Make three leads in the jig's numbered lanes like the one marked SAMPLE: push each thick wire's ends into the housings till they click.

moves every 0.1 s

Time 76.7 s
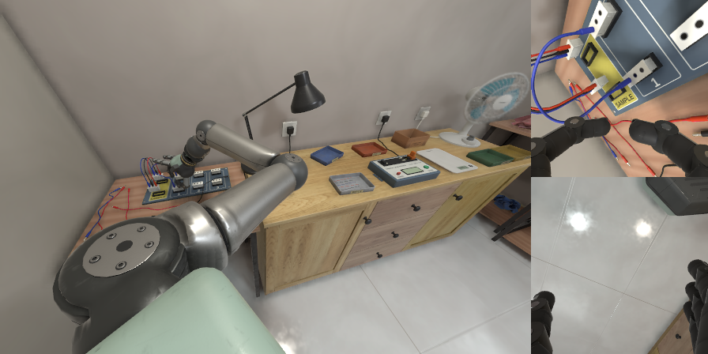C538 R620640205500600500429500571126t500425645i523574647m500574647r477574647e610533140 L404616392434573515563566459016t500518629i523398629m500484631r477399631e513569343 E545538

L497496470531460496500
L495497470532460497500
L493498471533460498500
L491501471532462499500
L489503472533462499500
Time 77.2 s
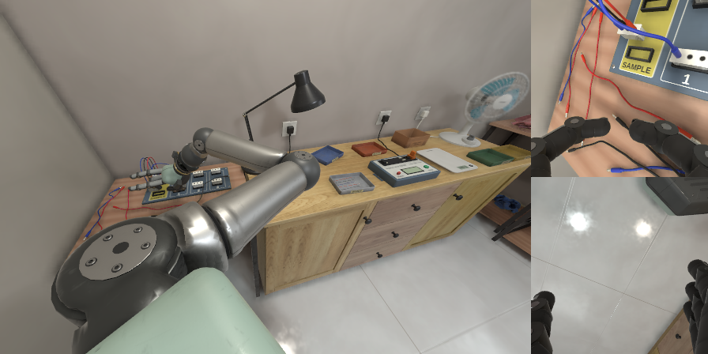C538 R620639205500600500429500571126t500425645i523574647m500574647r477574647e610533140 L401614376428569507563559551016t500518629i523398629m500484631r477399631e519565338 E545538

L486508474534462500500
L485513476534463501500e500500500
L486520481530467501500e497505502
L488525487526473501500e496511502
L491525494516484501500
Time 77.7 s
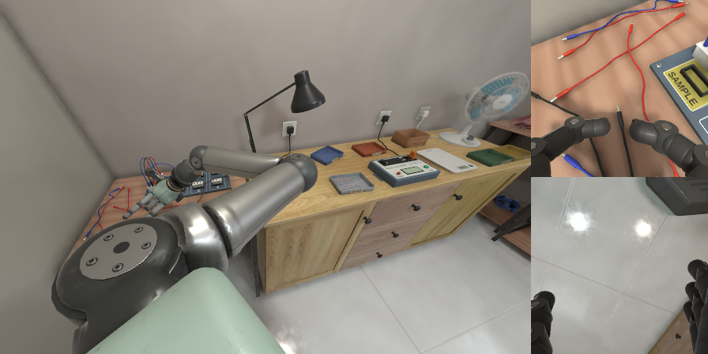C538 R620639205500600500429500571126t500425645i523574647m500574647r477574647e610533140 L394624365425566501516516597016t500518629i523398629m500484631r477399631e518567339 E545538

L496522497506494501500
L498513499
L499504500500500500500
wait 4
L499500500
hold
hold
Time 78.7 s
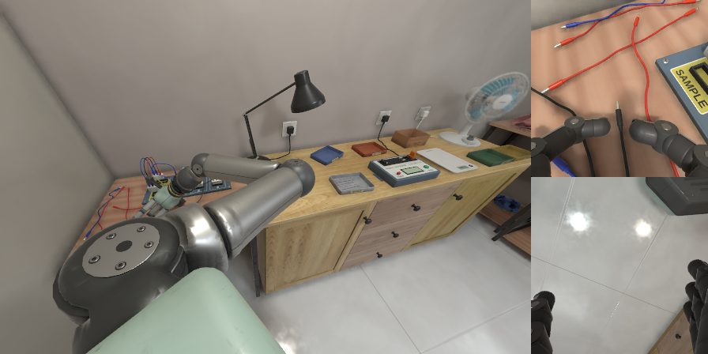C538 R620639205500600500429500571126t500425645i523574647m500574647r477574647e610533140 L394629365424566501513514598016t500518629i523398629m500484631r477399631e517571339 E545538

L495508499500500498500
L491517498499500496500
L489520497499500495500
L490519499500500495500
L492516499500500497500
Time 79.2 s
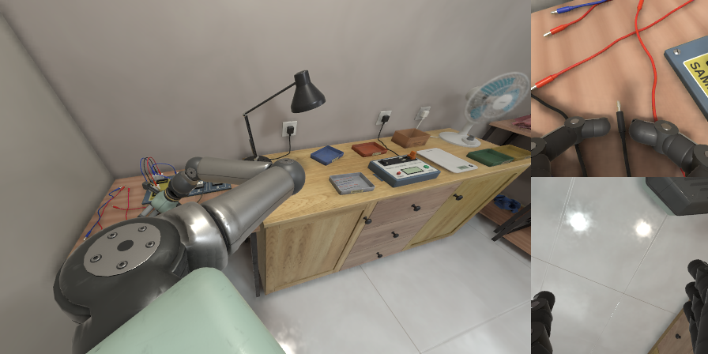C538 R620639205500600500429500571126t500425645i523574647m500574647r477574647e610533140 L390637364429570500513514598016t500518629i523398629m500484631r477399631e511573343 E545538

L495511500
L498505499
Lt500500501m500502500
L499504499t500496501m500505500
L499504499499500499500
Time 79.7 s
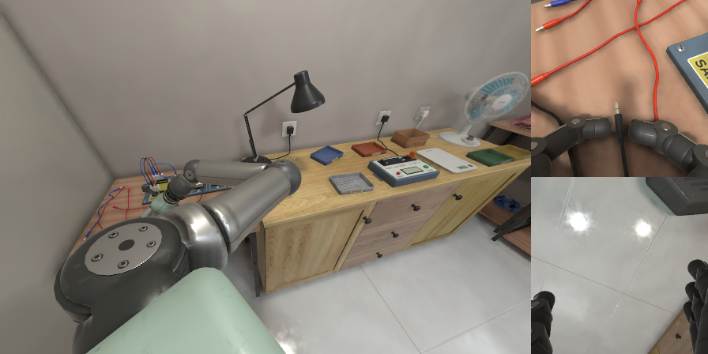C538 R620640205500600500429500571126t500425645i523574647m500574647r477574647e610533140 L389639365429571501514513598014t500517628i523398629m500485631r477399630e510574344 E545538

Lm500505500
Lt500496501m500505500r500499499
Lm500505500
Lt500496501m500505500
Lt500496501m500505500
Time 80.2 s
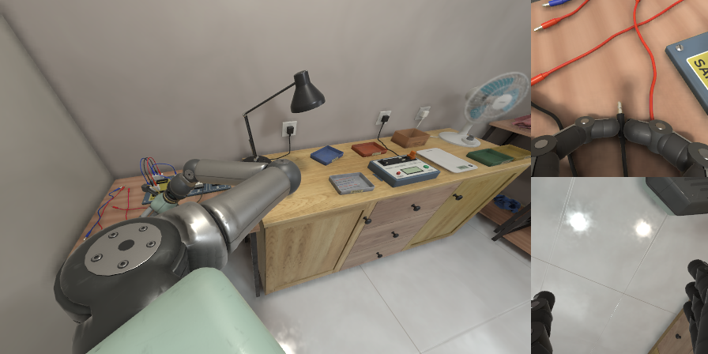C538 R620640205500600500429500571126t500425645i523574647m500574647r477574647e610533140 L389639365430571501514513598002t500513629i523398629m500493631r477399630e509574344 E545538

Lt500498499m500505497
Lt500492495i500502502m500515490r500502501
Lt500486491i500504503m500523482r500505504
Lt500484489i500506505m500525479r500507506
L499503498i500506505r500508506
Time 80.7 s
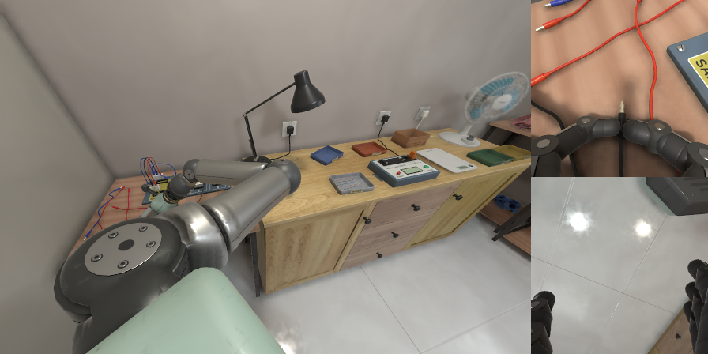C538 R620640205500600500429500571126t500425645i523574647m500574647r477574647e610533140 L389639365430571500514514598001t500512629i523401632m500493632r477401633e509574344 E545538

L499497499i500506505r500508506
L499489499i500507505r500508506
L498482500i500507504
L499480500t500487492i500507504m500522484r500507504
L499486499t500491495i500507504m500517489r500507504
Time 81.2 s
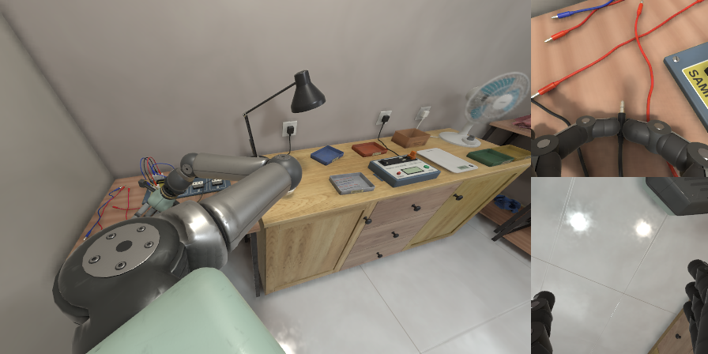C538 R620639205500600500429500571126t500425645i523574647m500574647r477574647e610533140 L389632365430571500514514598001t500512629i523411639m500493632r477410639e510570345 E545538

L499495499t500492496i500506503m500514491
Li500505503r500506503
Lt500492495i500504503
L499498499500501500500
L496488498496505500500i500505503r500504502
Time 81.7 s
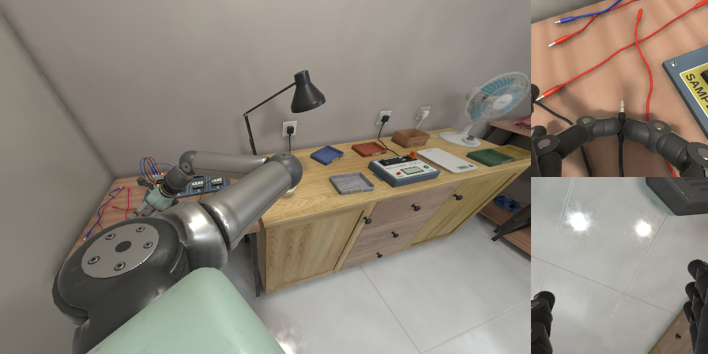C538 R620639205500600500429500571126t500425645i523574647m500574647r477574647e610533140 L389631364430571500515514598001t500512629i523418643m500493632r477419644e510569345 E545538

L492476496492509500500
L488463494488514500500e493483507
L485454492485518500500e491475509
L483449491483522500500t500491495m500515490r500501500
L481448490480525501500t500490493m500517487
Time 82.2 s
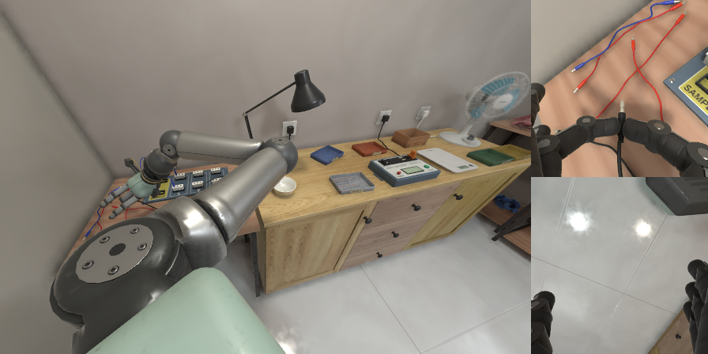C538 R620639205500600500429500571126t500425645i523574647m500574647r477574647e610533140 L382610361430571504541536584001t500512629i523422645m500493632r477422645e506559349 E545538

L479449489478528502500t500488492m500519485
L477452488475531503500t500487491m500522483
L476457488474533503500t500485490m500524481
L477462489472534504500t500484489m500526479
L484469491471537506500
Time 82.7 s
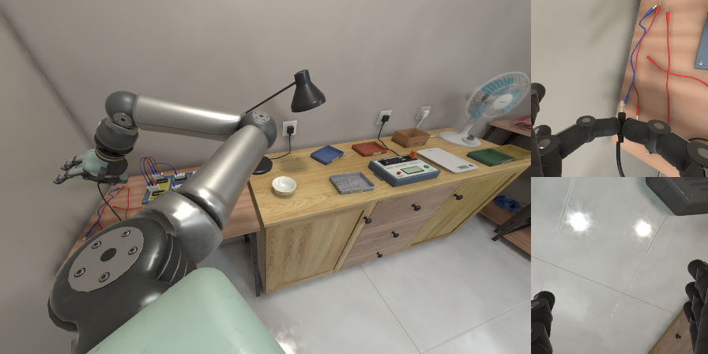C538 R620639205500600500429500571126t500425645i523574647m500574647r477574647e610533140 L371585356431571511571565525001t500512629i523422645m500493632r477422645e492545355 E545538

L493478496470538507500t500484488
L507491503470538507500
L519502509470538508500
L530513513472536509500
L538521516474533509500e538528485
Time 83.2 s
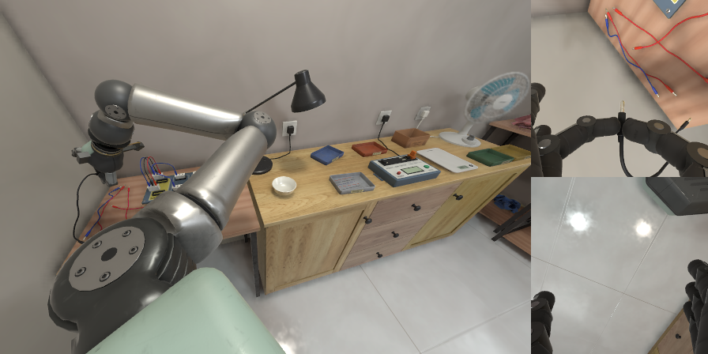C538 R620639205500600500429500571126t500425645i523574647m500574647r477574647e610533140 L377582359432570521549565441001t500512629i523422645m500493632r477422645e495548354 E545538

L542527517476530509500
L543529515478528508500
L545532515480526508500
L545532515482524507500
L544533516483522507500t500485489i500501500m500524480r500501500
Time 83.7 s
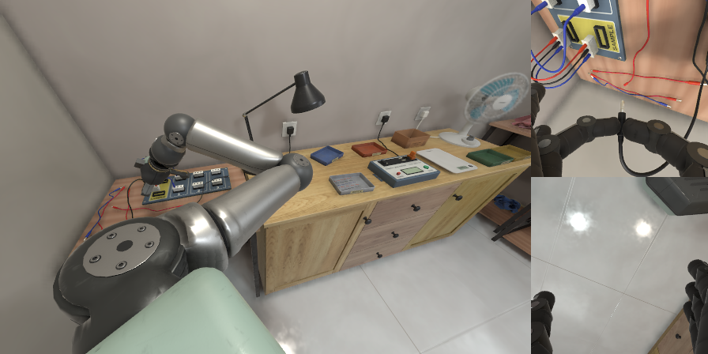C538 R620640205500600500429500571126t500425645i523574647m500574647r477574647e610534140 L401599368434569528499536407001t500512629i523422645m500493632r477422645e517569339 E545538

L542534520483521507500t500489492i500503501m500519485r500502501
L535534529484521508500t500492495i500503501m500514490r500503501
L522531538485520508500i500501500r500501501
L502526546488516506500i500499500
L483519550492511504500t500491494m500515489r500498499e475507525
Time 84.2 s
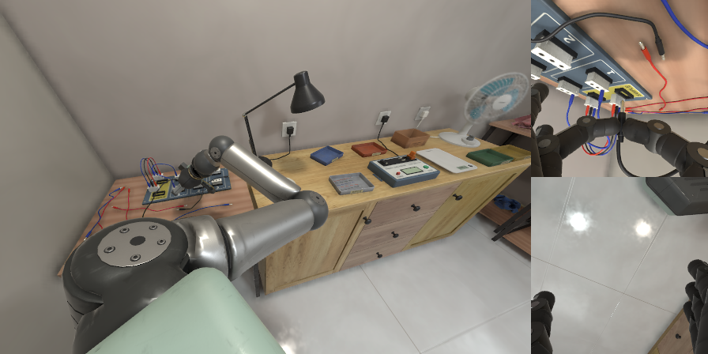C538 R620640205500600500429500571126t500425645i523574647m500574647r477574647e610534140 L416616385434568532461505408001t500512629i523424646m500493632r477424646e523586327 E545538

L472514543495507502500t500490493m500517487
L470511533497505501500t500488492m500519485
L473509519t500487491m500522483
L478506508t500485489i500499499m500524480
L487502502t500486490i500500499m500523481
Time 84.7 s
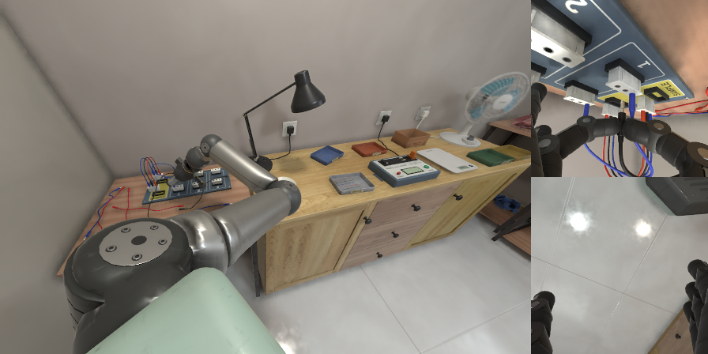C538 R620639205500600500429500571126t500425645i523574647m500574647r477574647e610533140 L403622400435569533454499411001t500512629i523423646m500493632r477423645e510588339 E545538

Lt500489493i500502500m500518487r500502501
L499499499t500492495i500502501m500514490
Li500500501r500501501
L499500499i500499500
L499503499501500500500r500499500
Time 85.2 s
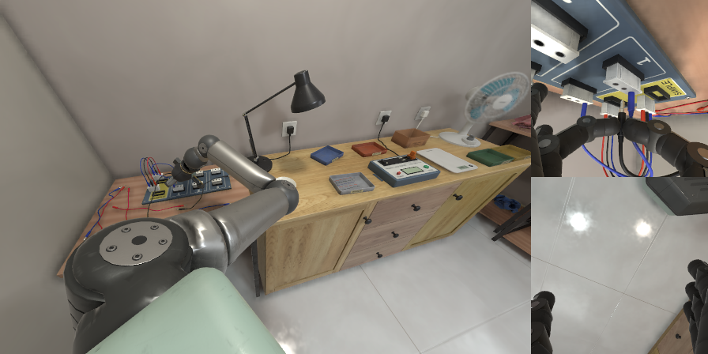C538 R620639205500600500429500571126t500425645i523574647m500574647r477574647e610533140 L402622401435569533454499411001t500512629i523423646m500493632r477424646e509588339 E545538

L498506498501500501500
L499508499
L499509499
L499508500
L499507500
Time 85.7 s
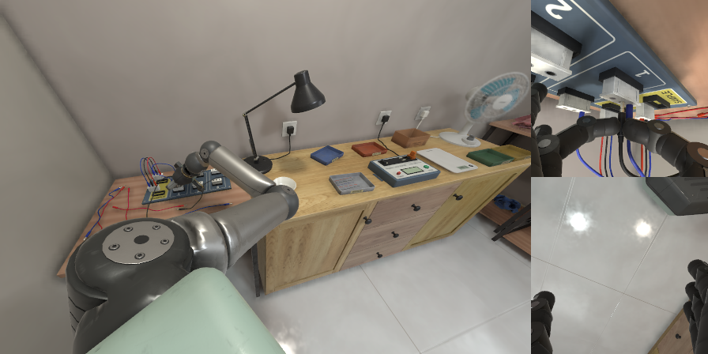C538 R620639205500600500429500571126t500425645i523574647m500574647r477574647e610533140 L402626400435568534454500411001t500512629i523423646m500493632r477423646e509591337 E545538

L500506499
L500505499t500490493i500499500m500516488r500499499
L499504499t500489492m500518486
Lt500487491m500520484
Lt500486490m500522483
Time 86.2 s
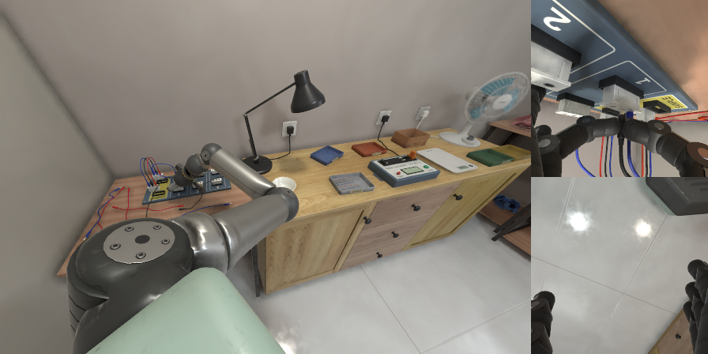C538 R620640205500600500429500571126t500425645i523574647m500574647r477574647e610533140 L402628400435568534454500411001t500512630i523422645m500493632r477422645e509593337 E545538

Lt500484488m500524480
Lm500525479
hold
hold
hold
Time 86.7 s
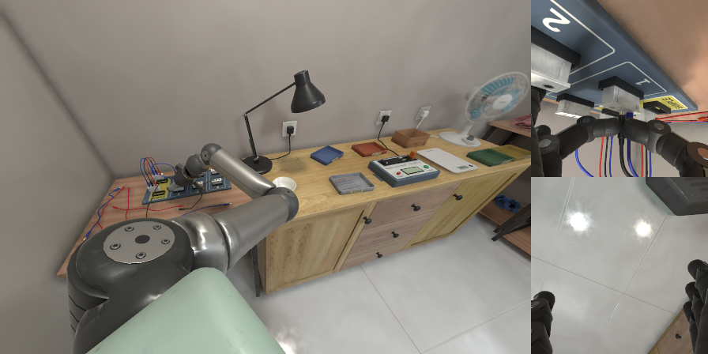C538 R620640205500600500429500571126t500425645i523574647m500574647r477574647e610533140 L402628400435568534454500411001t500512630i523422645m500493632r477422645e509593337 E545538

Lt500486490i500501500m500521484r500501501
Lt500489492i500502501m500516489r500503502
Lt500492494m500513492r500503501
Lt500493495i500501500m500511493r500501500
Lt500497498m500505497r500499499
L499499499t500501500i500499499m500500501r500498499
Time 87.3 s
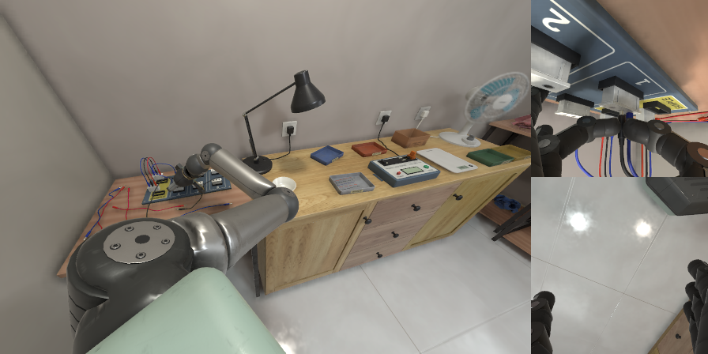C538 R620639205500600500429500571126t500425645i523574647m500574647r477574647e610533140 L402628400435568534454500411001t500512630i523425646m500493632r477424646e509593337 E545538

L500499499m500499500
L500499500i500499500r500499500
Lt500502500m500498499
Lt500504500i500490495m500495500r500490495
Lt500505499i500484491m500493499r500484491
Lt500503499i500484490r500484490
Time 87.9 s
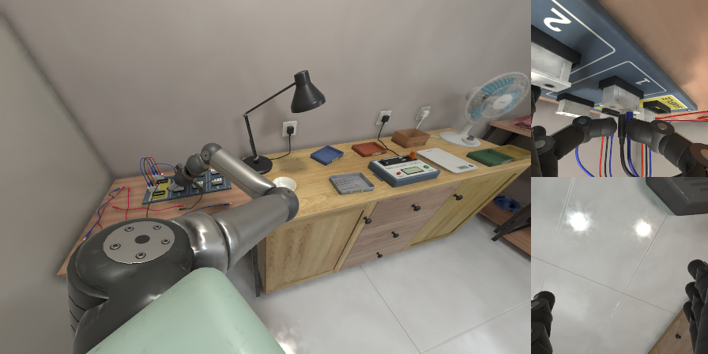C538 R620639205500600500429500571126t500425645i523574647m500574647r477574647e610533140 L402628400435568534454500411009t500515629i523415642m500489631r477415641e509592337 E545538

Lt500500499i500485490r500485490
Lt500499500i500490493m500499500r500490492
L498496500499500497500i500492494r500493494
L496492500497500493500
L494491501496500491500r500496496e482485520
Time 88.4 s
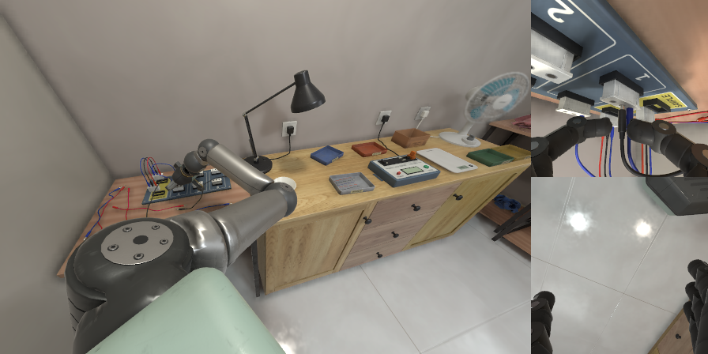C538 R620640205500600500429500571126t500425645i523574647m500574647r477574647e610533140 L401627400438572532454500411012t500516629i523399630m500486631r477402633e507589340 E545538

L494491501496501491500i500499499r500496496e473501517
L496493500497500494500i500499499e479507510
hold
hold
Lt500499500m500501500r500495496
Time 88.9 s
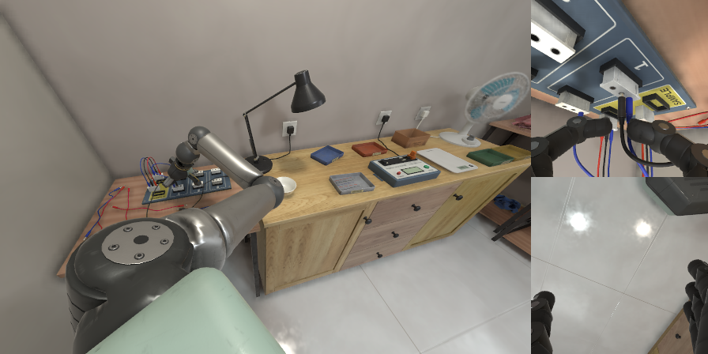C538 R620639205500600500429500571126t500425645i523574647m500574647r477574647e610533140 L400624401444578529454500411012t500516629i523398629m500486631r477402633e500589345 E545538

Lt500496500m500505500
Lt500495500m500505500
Lm500505500
Lt500496500m500505500
Lt500496500m500505500
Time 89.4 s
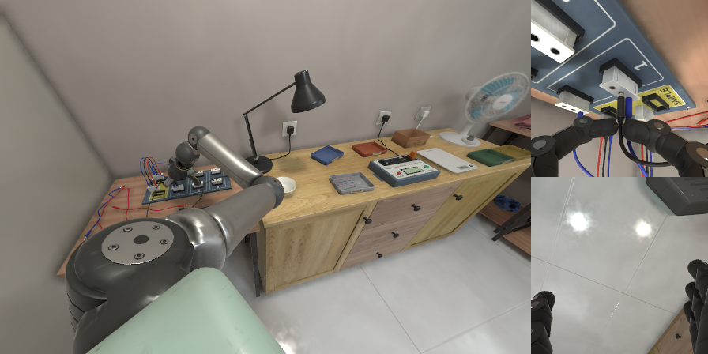C538 R620639205500600500429500571126t500425645i523574647m500574647r477574647e610533140 L400624401444578529454500411001t500511629i523397629m500492631r477398630e500589345 E545538

L500500500t500496500m500506500
L500501500t500499499m500504498
L501504499t500496497i500503502m500507495r500501500
L501506499i500504503m500507495r500501501
L501508499i500504504r500501501
L500510500i500503503
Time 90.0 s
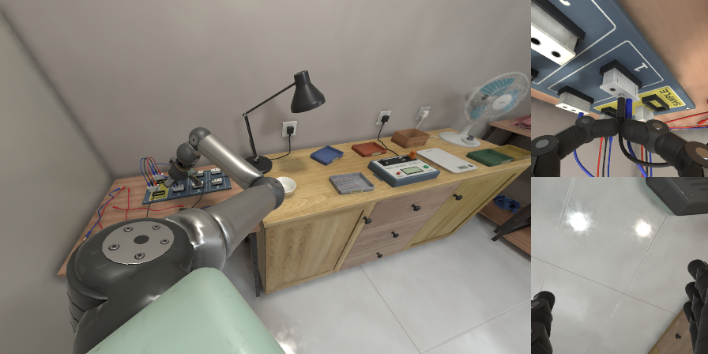C538 R620640205500600500429500571126t500425645i523574647m500574647r477574647e610533140 L401624401444578529454500411000t500510629i523401632m500493631r477401632e500590345 E545538

L499511500r500501500
L498512501i500501501
L498513501
Lt500495498m500509496r500503502
hold
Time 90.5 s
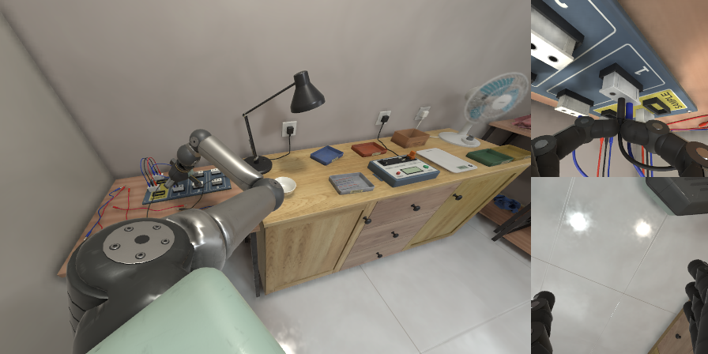C538 R620640205500600500429500571126t500425645i523574647m500574647r477574647e610533141 L400626401444577530454501411000t500510628i523402633m500492630r477403634e499591345 E545538

Lt500494498m500511495
Li500501501m500512495r500503502
Lt500493498r500503502
L499507499t500495499i500500499m500510496r500500501
L499504499t500498500i500497497m500504498r500496497
L500503499t500504501m500496500r500492494
L503503498t500507501i500491493m500492500
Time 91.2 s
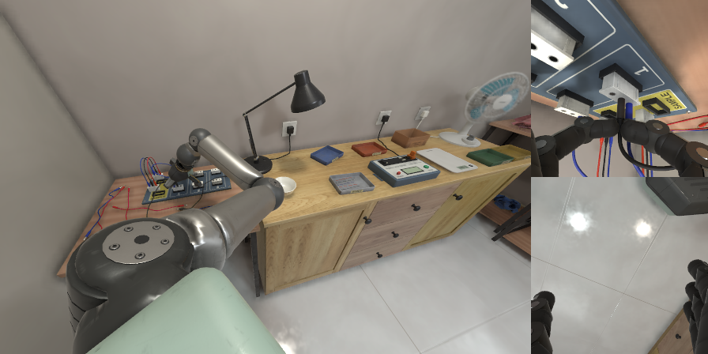C538 R620639205500600500429500571126t500425645i523574647m500574647r477574647e610533140 L401626401445578529454500411003t500511628i523404635m500491630r477402633e500590345 E545538

L511499494t500509501m500491500r500496497
L519492489t500506500m500494500r500497497
L520482486504492496500t500502500i500497497m500498500e524477495
L516474485509480490500e525448504
L509471487513470486500e514439510
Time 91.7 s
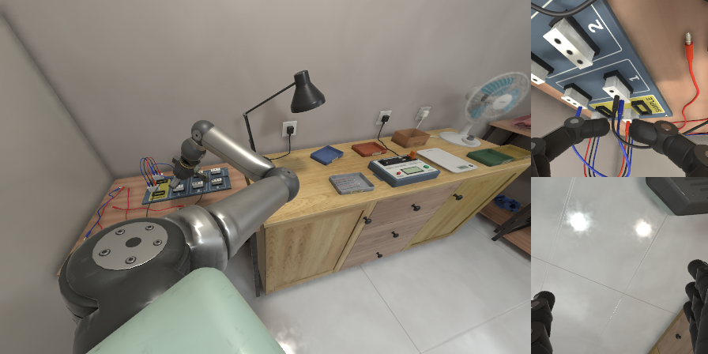C538 R620640205500600500429500571126t500425645i523574647m500574647r477574647e610533140 L410618395447581526473513405016t500518629i523399631m500484630r477398630e509580343 E545538

L502472490515463484500i500497498e500443513
L497475493516459483500e496430512
L496477494516458484500i500498498e490429508
L497478494514458486500e487446505
L497479494513456487500
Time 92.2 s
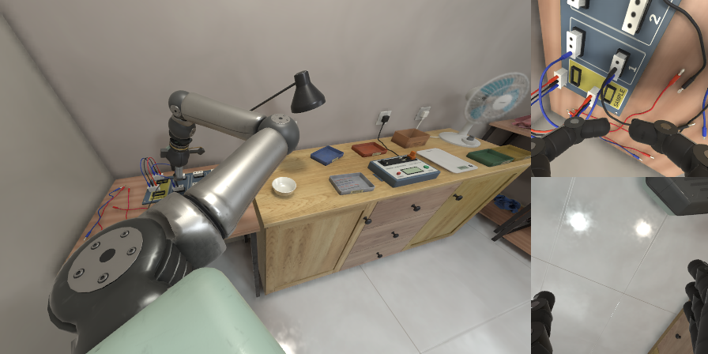C538 R620640205500600500429500571126t500425645i523574647m500574647r477574647e610533140 L409605391456589512552536423016t500517629i523397629m500484630r477398629e506546348 E545538

L497480494513455488500
L496480494512455489500
L495481493510454491500
L495481492509453492500
L495482491508453494500e476465496
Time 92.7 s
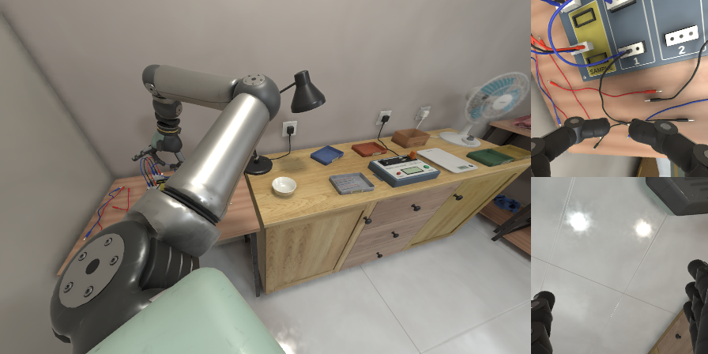C538 R620639205500600500429500571126t500425645i523574647m500574647r477574647e610533140 L408594387468595498595532499016t500517629i523397629m500484630r477398629e494526349 E545538

L495483489507453495500
L494485487506453496500
L493487485505452498500
L492490484503452499500
L492494483502452500500
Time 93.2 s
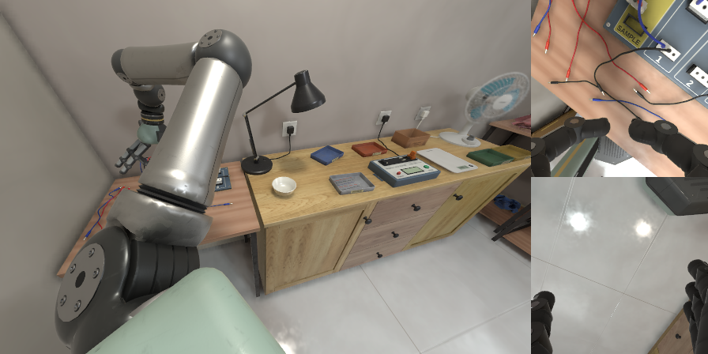C538 R620639205500600500429500571126t500425645i523574647m500574647r477574647e610533140 L405587379481597484559524577016t500517629i523397629m500484630r477398629e480510346 E545538

L491498481501452502500e473478491
L492501481500452503500
L493504481499452504500
L492507482497453505500
L492510484495454506500
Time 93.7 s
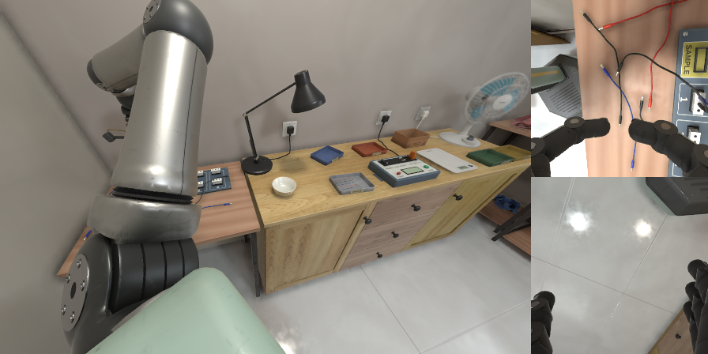C538 R620639205500600500429500571126t500425645i523574647m500574647r477574647e611533140 L401589369495595471475527593016t500517629i523397629m500484630r477398629e465500341 E545538

L493513485494453508500
L494515487493454510500
L495516488492455510500
L495519489491455511500
L495521489490456512500
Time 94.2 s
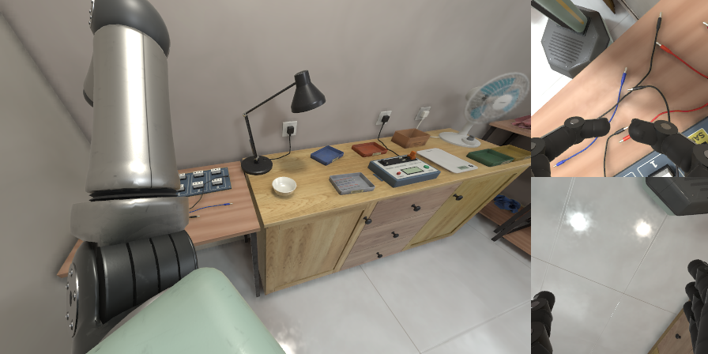C538 R620639205500600500429500571126t500425645i523574647m500574647r477574647e611533140 L398598362508590458410525536016t500517629i523397629m500484630r477398629e448499339 E545538

L495521490490460512500
L494520491491466511500
L492517491494479508500
L490513491497492504500
L493507493499498501500
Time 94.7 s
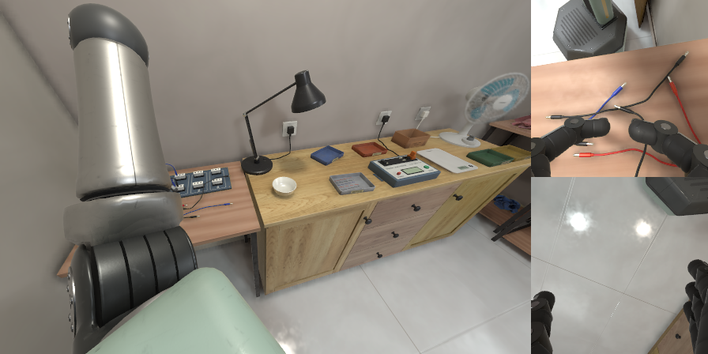C538 R620639205500600500429500571126t500425645i523574647m500574647r477574647e611533140 L395608358515587452401513492016t500517629i523397629m500484630r477398629e437503339 E545538

L497502496
hold
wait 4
L500499499
hold
hold
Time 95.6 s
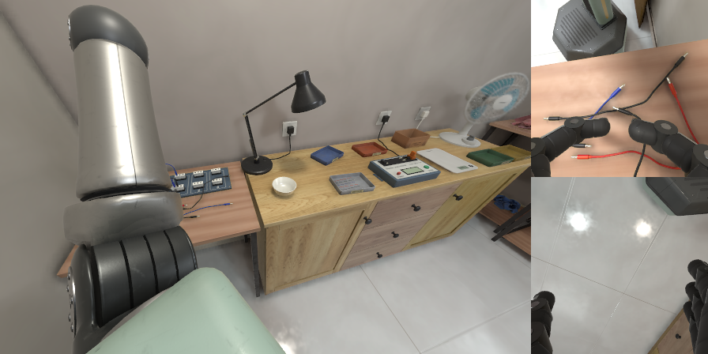C538 R620639205500600500429500571126t500425645i523574647m500574647r477574647e611533140 L394608357515587452401513493016t500517629i523397629m500484630r477398629e437503339 E545538

L499507498501494500500
L499514497501486500500
L497516497500477499500
L497515498499471498500e457507483
L498513497499471498500e460510484
